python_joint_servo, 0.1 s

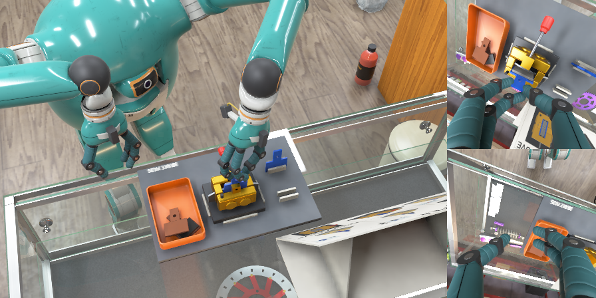R joints 154 76 -99 116 -60 89 153, 416 -173 148, 12 -4 -99, -7 100 -5, 36, tips 0 -27 146, 12 26 147, -12 26 146. L joints 146 52 -106 81 -50 70 145, 565 42 127, 12 -25 -96, -7 96 -26, 2, tips 0 9 144, 12 -20 147, -12 0 142. Torso joints 408. Camera 1065 -325 1054, -50 32 -81, 55 83 -1
right.servo_j([2.691, 1.321, -1.726, 2.024, -1.040, 1.557, 2.673])
right.gripper.move(0.036)
right.move_thumb(0.000, -0.027, 0.146)
right.move_index(0.012, 0.026, 0.147)
right.move_middle(-0.012, 0.026, 0.146)
left.servo_j([2.551, 0.907, -1.848, 1.409, -0.877, 1.230, 2.535])
left.gripper.move(0.002)
left.move_thumb(0.000, 0.009, 0.144)
left.move_index(0.012, -0.020, 0.147)
left.move_middle(-0.012, 0.000, 0.142)
torso.move(0.408)

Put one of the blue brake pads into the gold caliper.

left.servo_j([2.565, 0.879, -1.863, 1.413, -0.899, 1.237, 2.558])
left.gripper.move(0.000)
left.move_thumb(0.000, -0.006, 0.137)
left.move_index(0.012, 0.003, 0.137)
left.move_middle(-0.012, 0.003, 0.140)
